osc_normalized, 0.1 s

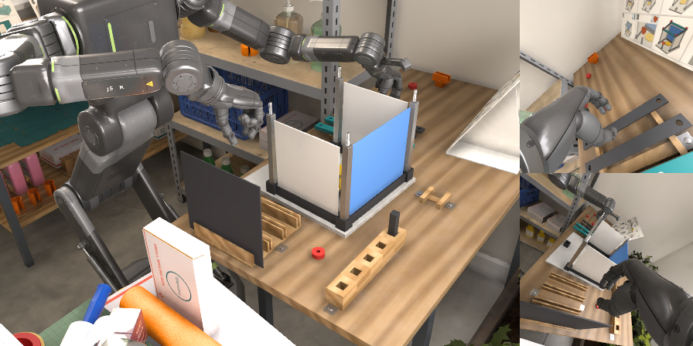R 470 -75 1087, 3 9 -100, 17 98 9, 23, tips 15 28 125, 24 66 126, 7 66 126, -10 40 66, -22 39 59. L 446 592 878, 1 0 -100, -1 -100 0, 35, tips 15 -22 124, 23 -72 125, 7 -72 125, -10 -40 66, -22 -39 59. Base. Camera 1130 -757 1629, -56 62 -56, 76 65 -5

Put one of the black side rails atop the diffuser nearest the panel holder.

[0.000, 0.000, 0.000, 0.000, 0.000, 0.000, 0.52, 0.000, 0.000, 0.000, 0.000, 0.000, 0.000, 0.000, 0.000, 0.000, 0.000, 0.000, 0.000, 0.000, 0.000, 0.000, -0.005, -0.001, -0.015, 0.000, 0.000, 0.000, 0.27, 0.000, 0.000, 0.000, 0.000, 0.000, 0.000, 0.000, 0.000, 0.000, 0.000, 0.000, 0.000, 0.000, 0.000, 0.000, 0.000, 0.000, 0.000]
